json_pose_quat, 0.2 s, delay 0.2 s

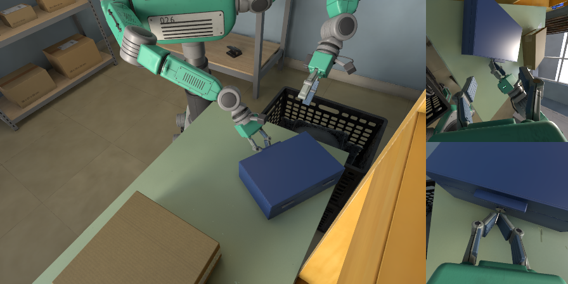R 580 278 29, 45 54 -71, 60 -77 -21, 3. L 509 388 183, 59 -44 -68, 56 -39 73, 80. Base. Camera 1100 160 686, -65 -7 -75, -1 100 -9
{"right": {"position": [0.580, 0.278, 0.029], "rotation": [0.210, -0.888, -0.263, -0.314], "gripper": 0.003}, "left": {"position": [0.509, 0.388, 0.183], "rotation": [0.359, 0.815, 0.418, 0.177], "gripper": 0.080}, "base": [0.000, 0.000, 0.000]}

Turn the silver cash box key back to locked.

{"right": {"position": [0.579, 0.278, 0.028], "rotation": [0.197, -0.887, -0.274, -0.316], "gripper": 0.027}}
